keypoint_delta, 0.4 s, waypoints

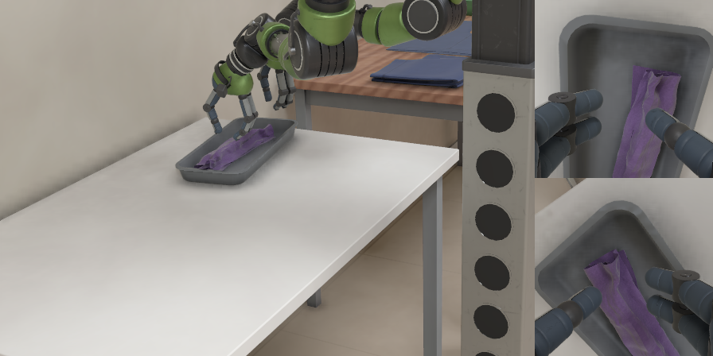R -25 609 2064, -10 99 14, 56 17 -81, 32, tips 0 -25 145, 12 24 146, -12 24 146. L -126 608 1854, -16 99 7, -92 -17 36, 32, tips 0 25 145, 12 -24 147, -12 -24 146. Base. Camera 718, -3 37 93, 100 7 0

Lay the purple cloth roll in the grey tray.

R514465498507507486513500479t500500500i500500500m500501500 L511466495514506493523498488t500501500i500500500m500500500 B500500500
